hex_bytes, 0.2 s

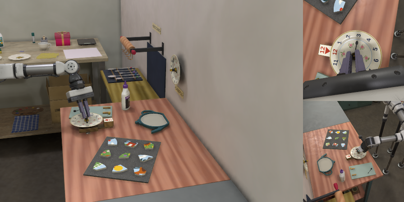R -287 675 1404, 30 87 -40, -80 1 -59, 10. Base. Camera 744, 0 39 92, 100 -1 0

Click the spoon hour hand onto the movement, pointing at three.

7FD801805800800800CEF800800800
